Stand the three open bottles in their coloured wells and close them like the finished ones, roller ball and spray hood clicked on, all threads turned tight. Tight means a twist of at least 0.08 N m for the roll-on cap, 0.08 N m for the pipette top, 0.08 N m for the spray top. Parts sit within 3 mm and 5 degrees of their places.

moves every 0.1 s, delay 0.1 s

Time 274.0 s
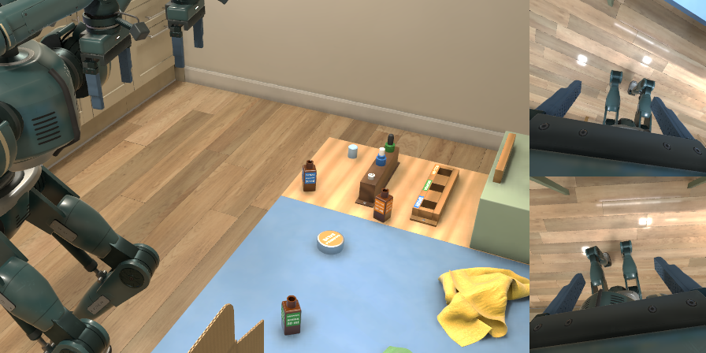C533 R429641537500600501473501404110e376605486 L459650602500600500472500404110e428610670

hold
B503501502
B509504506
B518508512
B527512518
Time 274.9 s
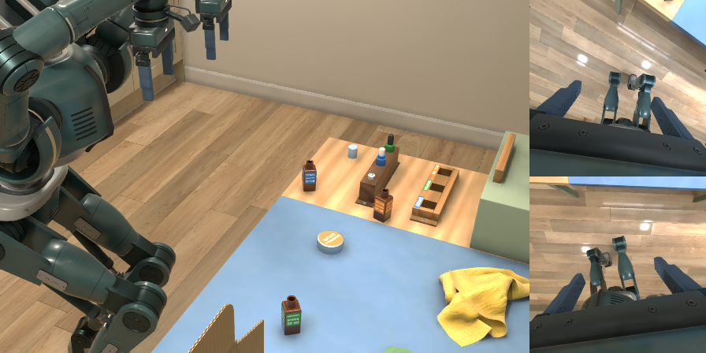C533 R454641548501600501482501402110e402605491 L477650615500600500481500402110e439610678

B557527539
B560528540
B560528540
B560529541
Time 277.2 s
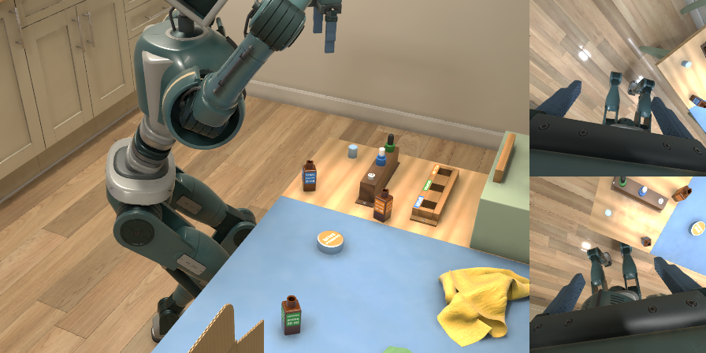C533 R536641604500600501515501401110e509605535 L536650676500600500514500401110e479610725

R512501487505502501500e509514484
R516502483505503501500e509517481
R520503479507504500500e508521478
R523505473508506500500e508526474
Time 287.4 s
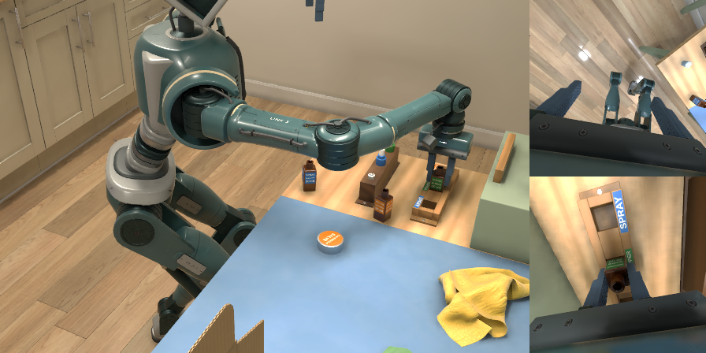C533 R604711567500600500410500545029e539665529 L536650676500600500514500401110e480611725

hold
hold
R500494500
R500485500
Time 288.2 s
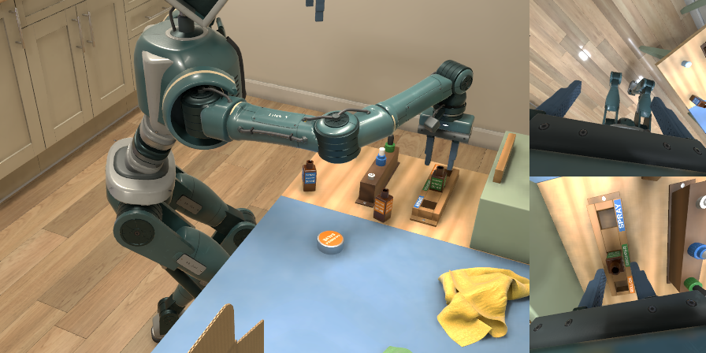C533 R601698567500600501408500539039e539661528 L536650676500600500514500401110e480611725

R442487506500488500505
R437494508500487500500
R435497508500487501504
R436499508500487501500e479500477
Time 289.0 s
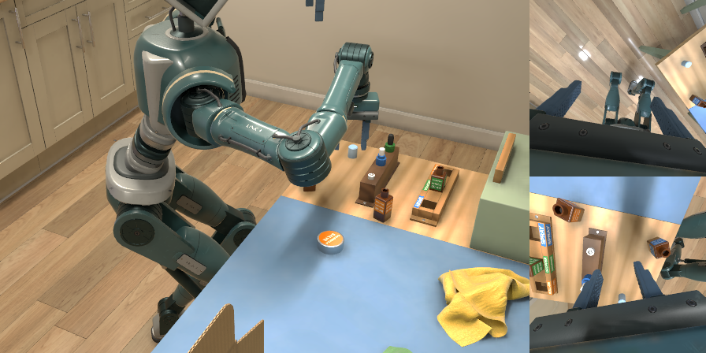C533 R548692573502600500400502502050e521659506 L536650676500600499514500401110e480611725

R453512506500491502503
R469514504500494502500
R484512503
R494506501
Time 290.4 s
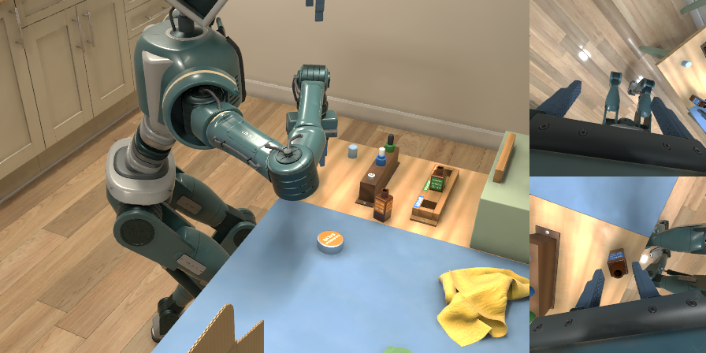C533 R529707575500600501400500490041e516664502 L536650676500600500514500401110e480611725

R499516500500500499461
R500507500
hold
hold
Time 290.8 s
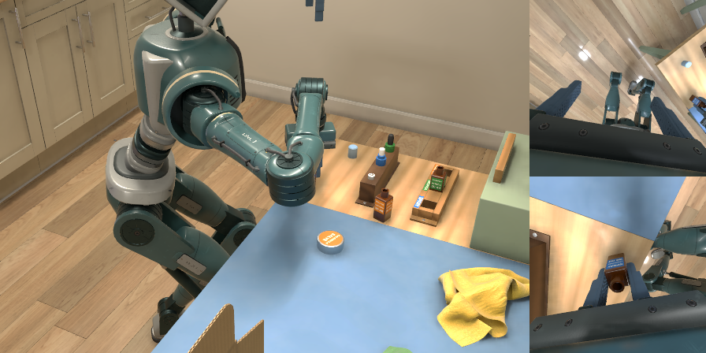C533 R529713575501600500400501490030e515667501 L536650676500600500514500401110e480611725

R500500500
R500493500500502500500
R501483500500503500500e501490501 Le500500500
R502468500500505500500
R505458498500507500500
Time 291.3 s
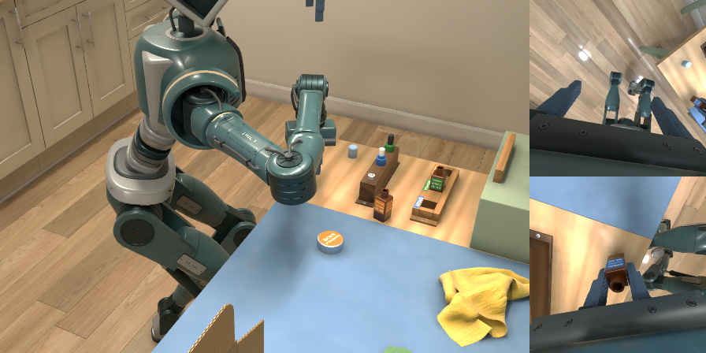C533 R529710575500600501400500493030e515665501 L536650676500600500514500401110e480611725

R520461492500509500500
R537467485500510500500
R547479481500510501500
R553488479500511500500
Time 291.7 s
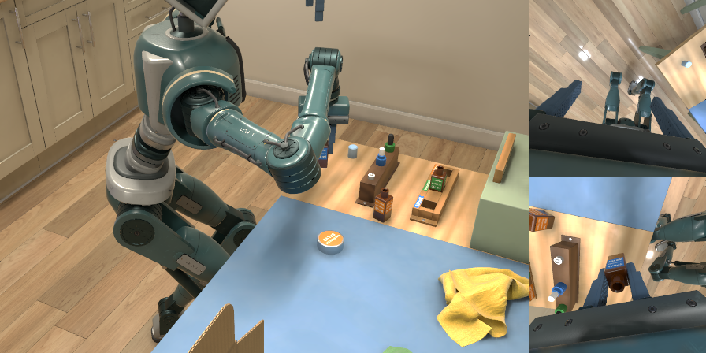C533 R538693572500600501400500506029e516660502 L536650676500600500514500401110e480611725

R555495478500511499500
R555499478499510499500e509499507
R555501478499510500500e512498510
R556504478499510499500e515499513
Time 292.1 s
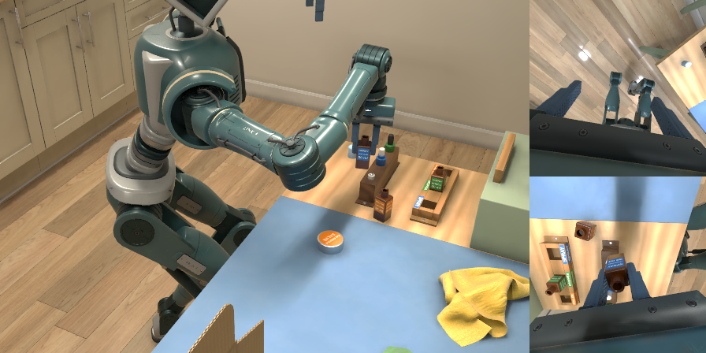C533 R561690563500600501402499522029e519660505 L536650676500600500514500401110e480610725

R555509479500510499500e515499514
R552513480500510499500e516500516
R545520482499509499500
R536527486499508499500
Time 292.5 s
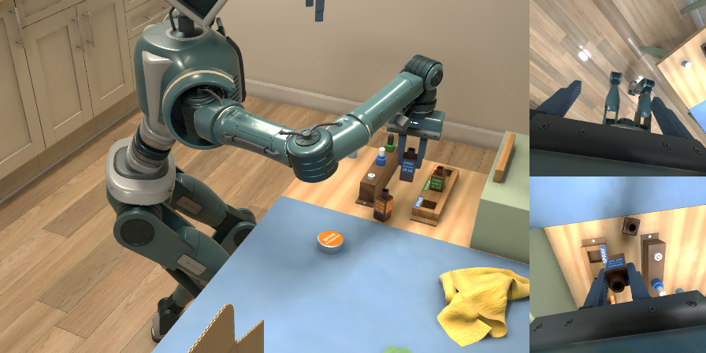C533 R585693554499600502407499537029e526660511 L536650676500600500514500401110e480611725

R522526492499505499500
R510522496499502499500
R503512499
hold
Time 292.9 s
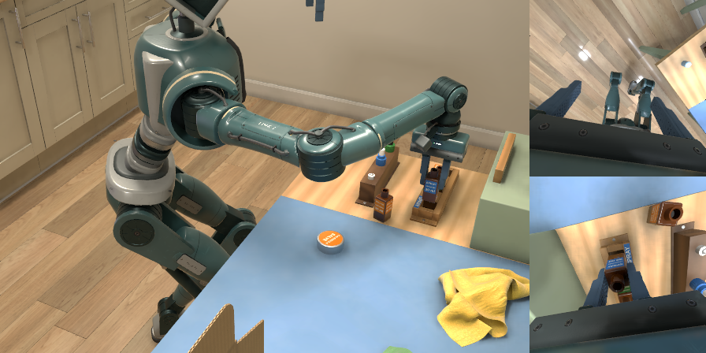C533 R596704549500600501410500544029e530663515 L536650676500600500514500401110e480611725

hold
R500504501
R500507502
R500509502499499500500
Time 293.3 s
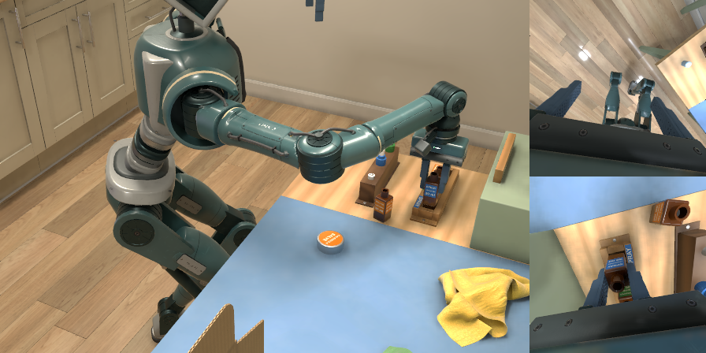C533 R596705550500600500410500544029e530663515 L536650676500600500514500401110e480611725

R500509501
R500509500500500500500
R500509500
R500508501
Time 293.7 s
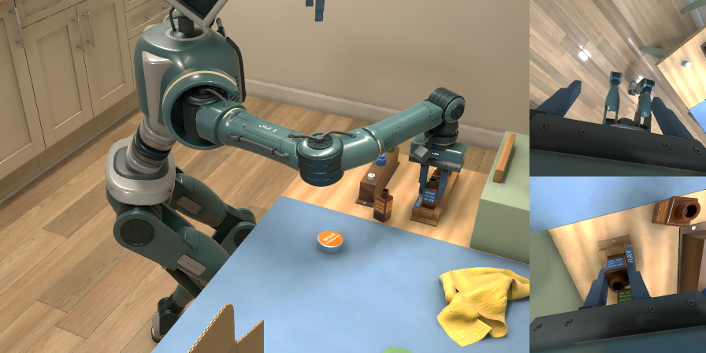C533 R596709550500600500410500544029e530665515 L536650676500600500514500401110e480611725

R500507501
R500505500
hold
hold
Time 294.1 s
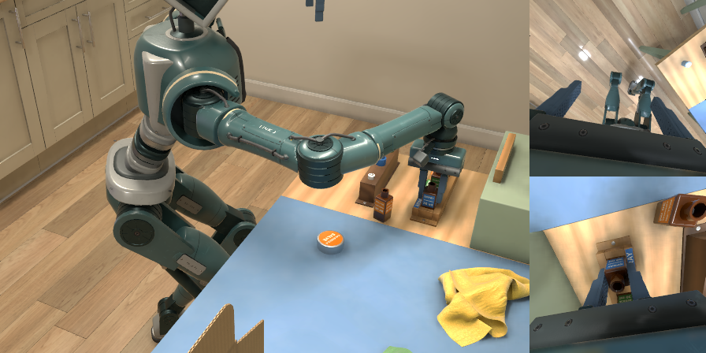C533 R596712550500600500410500544029e529666514 L536650676500600500514500401110e480611725

R500501501500500500510
hold
hold
hold
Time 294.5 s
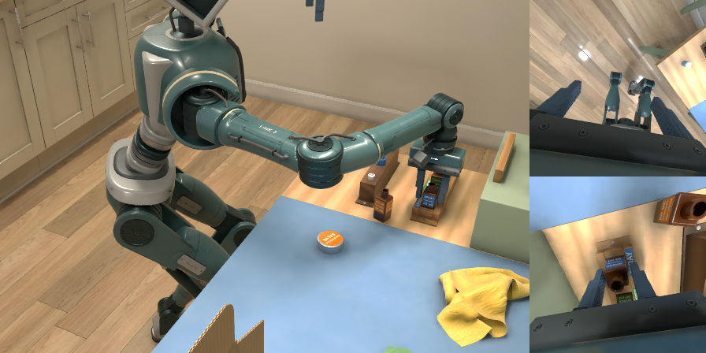C533 R596712550500600500410500544039e530666514 L536650676500600500514500401110e480611725

R500495499
R500487499
R500476500500502500504
R498464500500506500500
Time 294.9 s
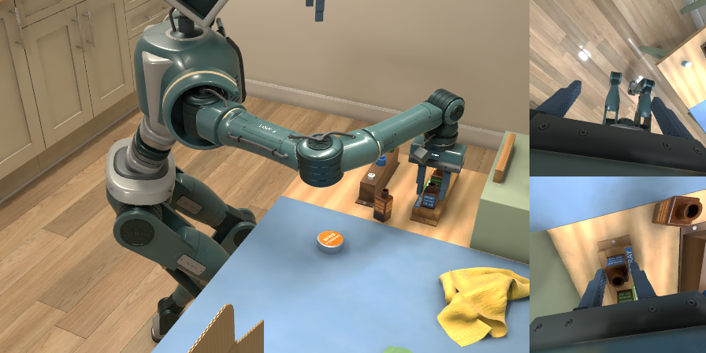C533 R596706550500600500410500545044e530664515 L536650676500600500514500401110e480611725

R485463498500510500506
R463475494500513500500
R451489491501514500503
R451499491501513500500
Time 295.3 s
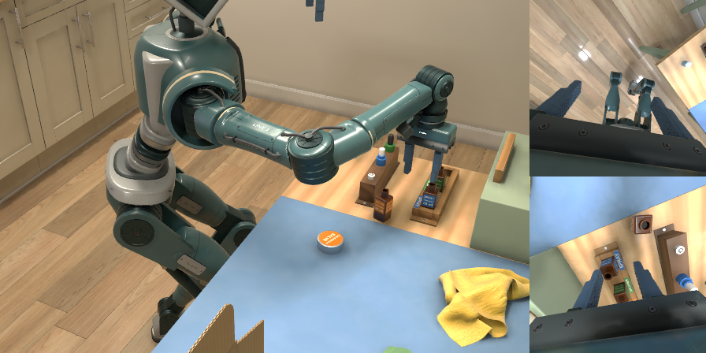C533 R585695548501600500418501558053e526661510 L536650676500600499514500401110e480611725

R460505493500511501500
R474510496500507501500
R486510498
hold
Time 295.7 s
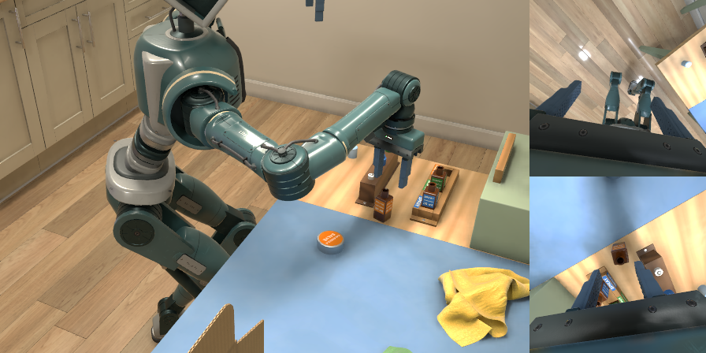C533 R570698546501600500427500568053e514663500 L536650676500600499514500401110e480611725

hold
hold
R499509501500501500500
R498519502500501500493
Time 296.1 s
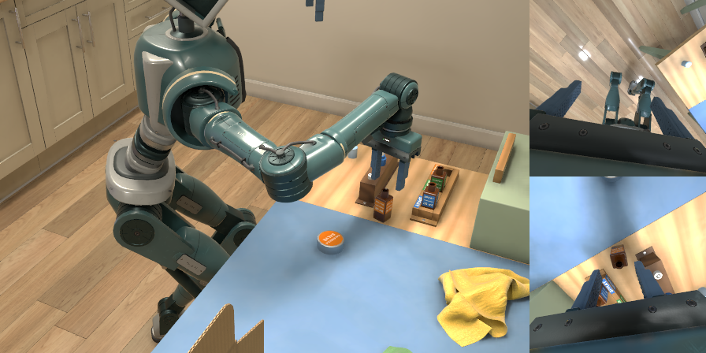C533 R570699546500600501427500568053e513663500 L536650676500600500514500401110e480611725

R499528501
R499532500500500500489
R500526500
R500517501500499500461
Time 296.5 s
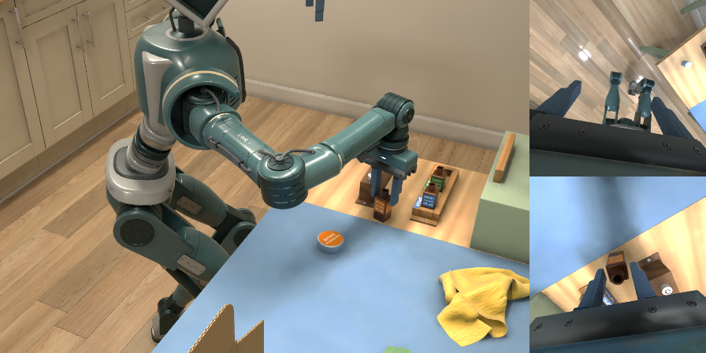C533 R569711546500600500428500569039e511666499 L536650676500600500514500401110e480611725

R500507500
R499502500
hold
R500500500
R500492500e500495499
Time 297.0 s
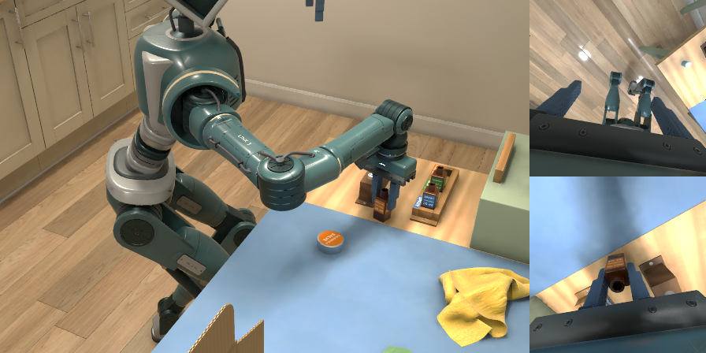C533 R569713546501600500427500568030e511667498 L536650676500600500514500401110e480611725

R500481500500499500500e501493501
R500466500500497500500e502490502
R503454502500495500500
R515453512500494500500
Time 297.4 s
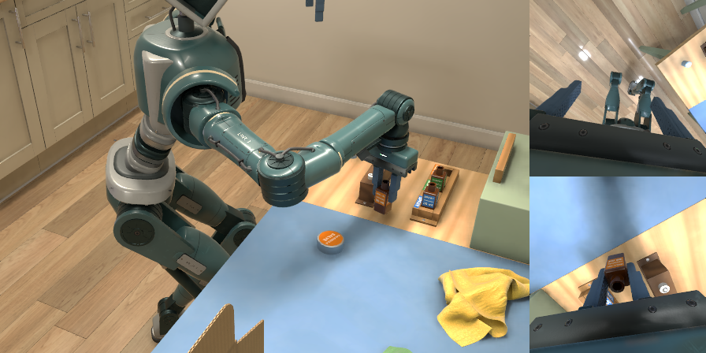C533 R569705546500600501426500567030e511665499 L536650676500600500514500401110e480611725

R528460523500494500500
R539472533500494500500e538479535
R544485538500493500500e538475542
R547494539500493500500e534478546
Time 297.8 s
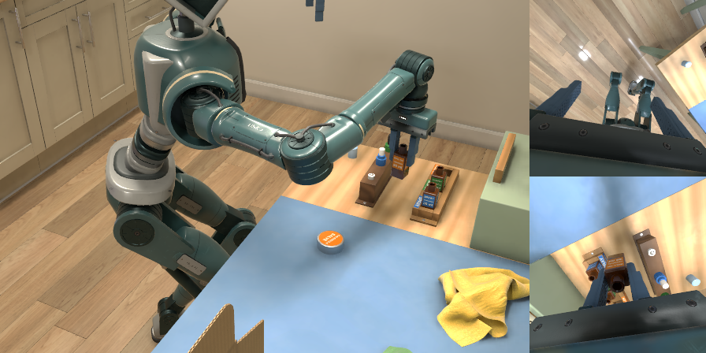C533 R580688555500600501420499560030e524657510 L536650676500600500514500401110e480611725

R548501539500494499500
R547508539500494499500
R544516537500493499500
R537527531500494499500
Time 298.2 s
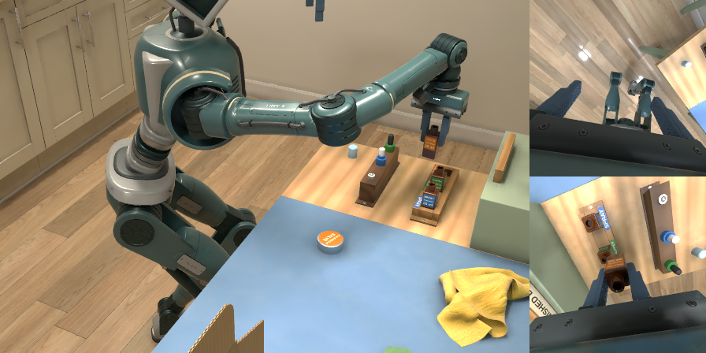C533 R600688572499600501414499551030e539651532 L536650676500600500514500401110e480611725

R528535523500495499500
R516533512500496499500
R507525504
R502513500
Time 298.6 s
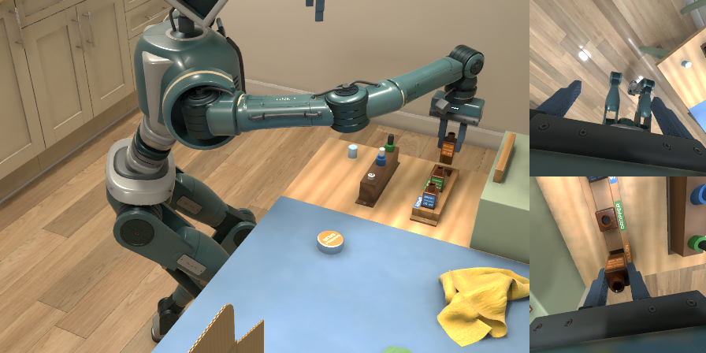C533 R613701583500600501410499544030e546657549 L536650676500600500514500401110e480611725

R500505500
hold
hold
hold
hold
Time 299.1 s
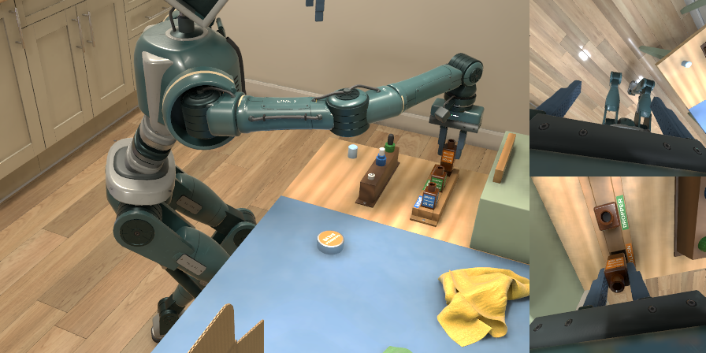C533 R613703583500600501410500544030e546658549 L536650676500600500514500401110e480611725

R499504501
R498509501
R498511501
R499510500
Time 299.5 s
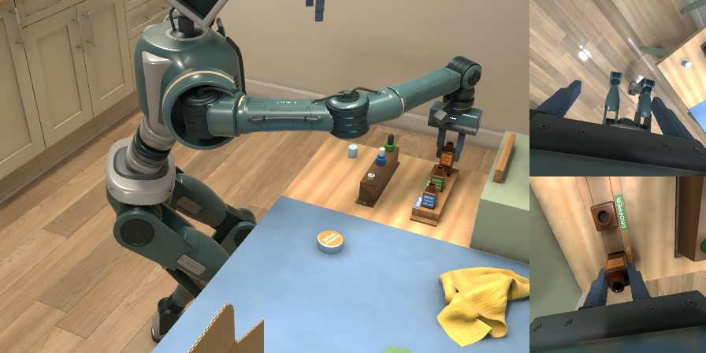C533 R612706584500600501410500544030e546659548 L536650676500600500514500401110e480611725

R500509500
R500509500
R500509500
R500508500
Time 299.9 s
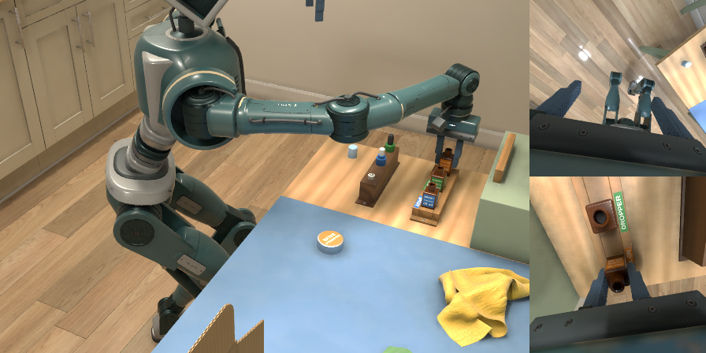C533 R612711584500600501410500544030e546661547 L536650676500600500514500401110e480611725

R500505500
R500502500
hold
hold
R500501500499500500510
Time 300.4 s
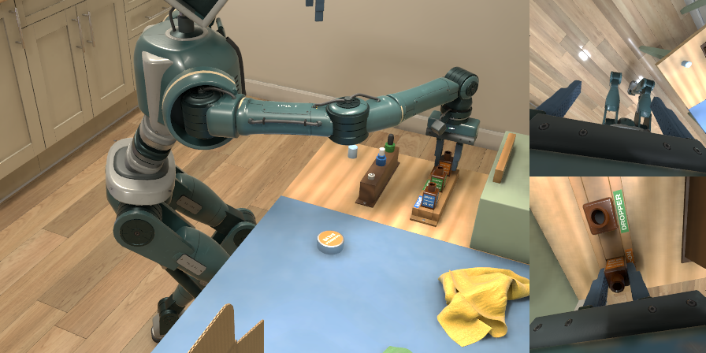C533 R612712584500600501410500544030e546662547 L536650676500600500514500401110e480611725

R500501500499500500509
hold
hold
R500496500
R500487500
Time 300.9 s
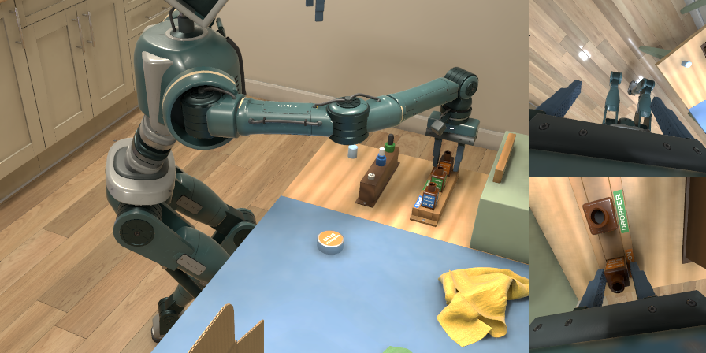C533 R612712584500600500410500544039e546662548 L536650676500600500514500401110e480611725

R500478500501492500500
R500472500501478500500
R498470500500464500500
R494469500500455501500
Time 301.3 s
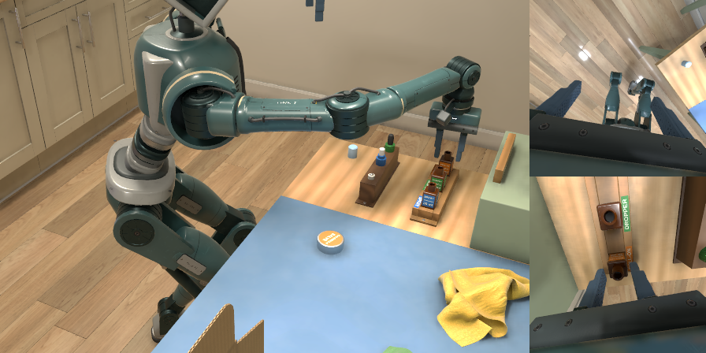C533 R612704583500600501404500530039e546658548 L536650676500600500514500401110e480611725

R487473499500451501503
R477482499500450500500
R470490499500449500500
R467494498500448501500
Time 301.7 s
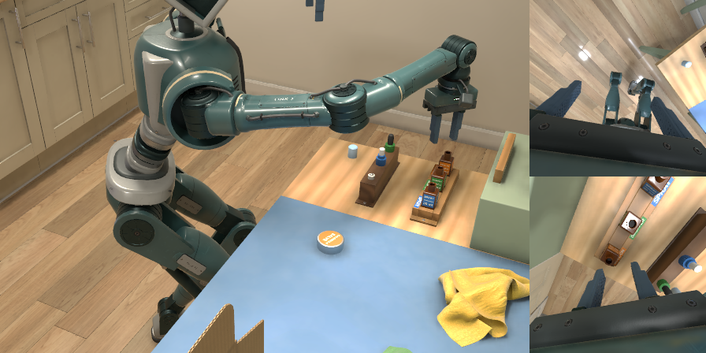C533 R604692583501600500413501450042e542653540 L536650676500600499514500401110e480611725

R466497498500449501500
R466499499500449501500
R466501499500449501503
R466503499500449501500
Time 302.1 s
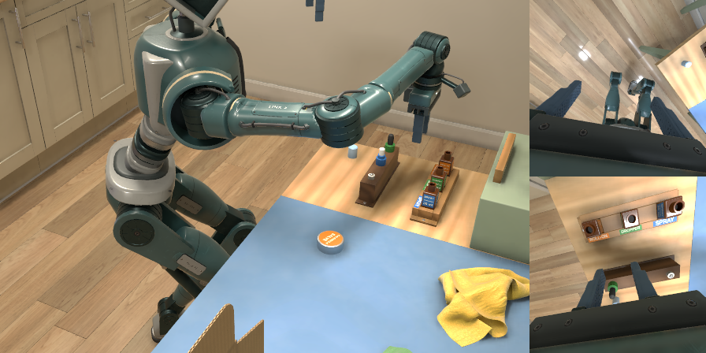C533 R591690583501600500464501407042e539654531 L536650676500600499514500401110e480611725

R468504499500452501500e490502482
R471506499500455501500
R477507499500465501500
R484509500500478501500
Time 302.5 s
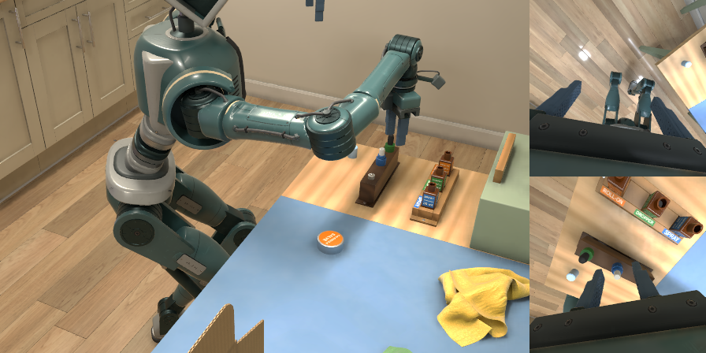C533 R577692582501600500536500407045e534656522 L536650676500600499514500401110e480611725

R492508500500489501500
R497504500
hold
R500500500
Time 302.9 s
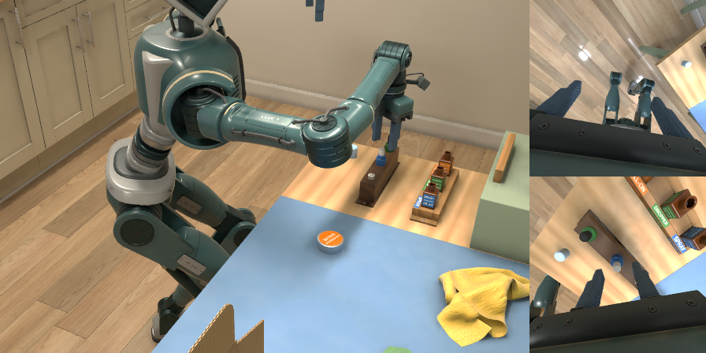C533 R573695582500600500556500417045e533658520 L536650676500600500514500401110e480611725

hold
R499504500
R498511501
R498519500500500500494
R499526500
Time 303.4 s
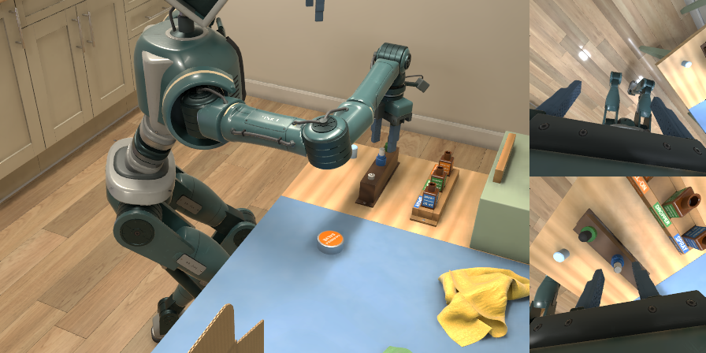C533 R572697582500600501555500417045e533659519 L536650676500600500514500401110e480611725

R500525500500500500493
R499518500
R500510500500500500467
hold
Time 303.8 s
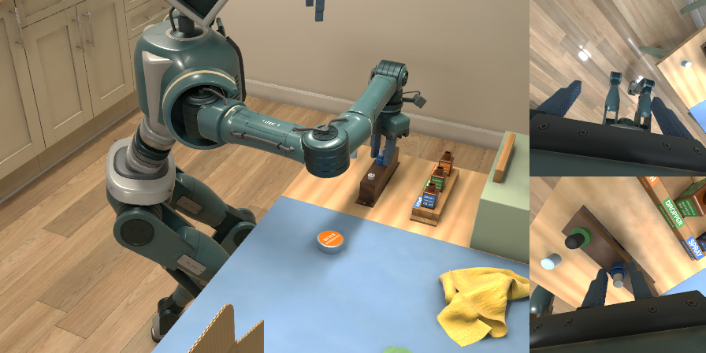C533 R572707582500600500556500417033e532663518 L536650676500600500514500401110e480611725

hold
hold
R500495500
R500485500
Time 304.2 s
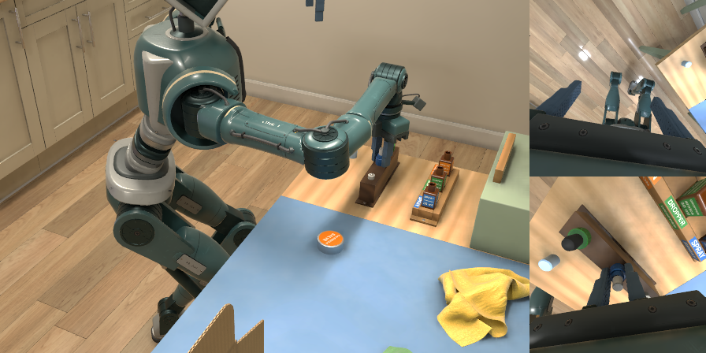C533 R572708582500600500555500417023e532663518 L536650676500600500514500401110e480611725

R500470500500502500500
R500455500500504500500
R506451492500508500500e499477503
R516455478500512500500e495475499
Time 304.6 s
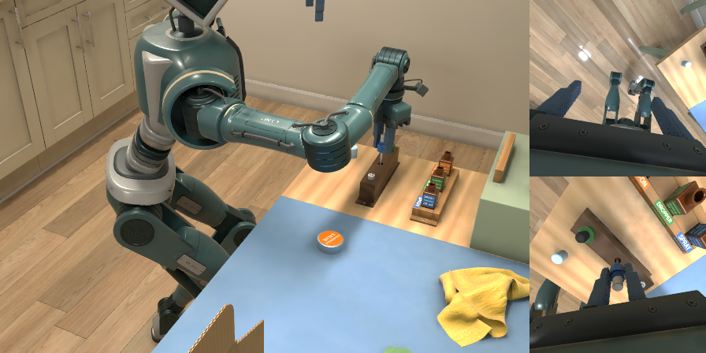C533 R572696582500600501553501415023e533658519 L536650676500600500514500401110e480611725

R525470464500515500500e492480495
R533485453500516500500e492490493
R536498450500515500500e496499495
R535504451499514500500e500502499
